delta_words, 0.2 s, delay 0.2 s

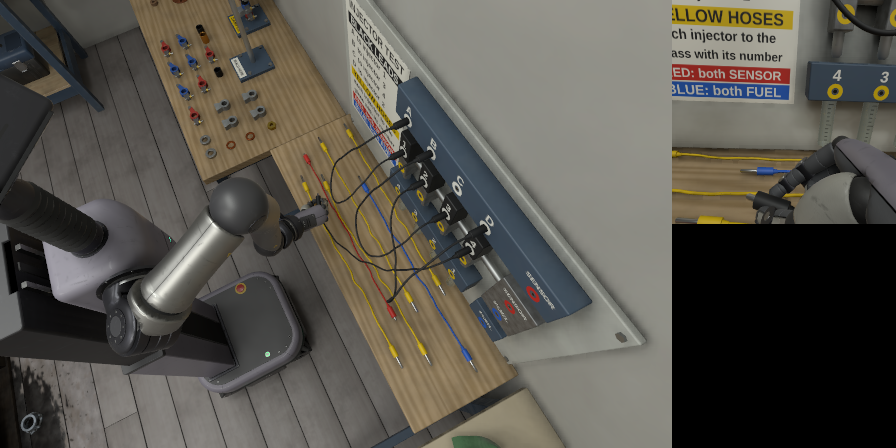R -125 924 451, 3 66 75, 99 -11 6, 2, tips 13 29 104, 13 51 105, 6 38 54, -8 35 48. Base. Camera 1819, -8 92 38, 100 8 0

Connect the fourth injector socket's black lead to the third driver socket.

R left 68 up 89 near 2 tipaway 1 cw 17 tipright 5 close 2t502516494i503484494m500500499r500500500 B500500500
